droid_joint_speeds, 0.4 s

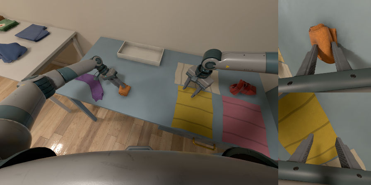R joints 85 57 -108 119 -104 72 -59, 503 -313 988, 1 0 -100, 84 55 1, 60. L joints 56 32 -78 66 105 -67 2, 626 136 862, -19 -57 -80, 25 76 -60, 38. Torso joints 873. Base. Head 0 58. Camera 125 -1 1584, 53 0 -85, 0 -100 0

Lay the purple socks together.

[0.00, 0.00, 0.00, 0.00, 0.00, 0.00, 0.00, 0.53, 0.17, 0.00, -0.24, 0.28, -0.48, 0.04, 0.52, 0.56, 0.000, 0.000, 0.000, 0.000, 0.00, 0.00]
